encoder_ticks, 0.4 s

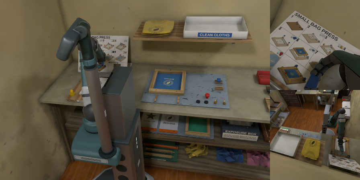R joints 76 22 111 -12 14, 239 -608 131, 24 -34 -91, 3 -93 36, 30, tips 15 24 124, 21 69 125, 5 70 125. Torso joints 505. Base. Camera -441 922 1004, 23 -79 -57, -97 -22 -7
2910,2298,3309,1910,2213,30,15,24,124,21,69,125,5,70,125,505,0,0,2048

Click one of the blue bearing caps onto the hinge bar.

2910,2297,3309,1910,2213,16,17,46,117,20,55,121,5,61,122,505,75,0,2049
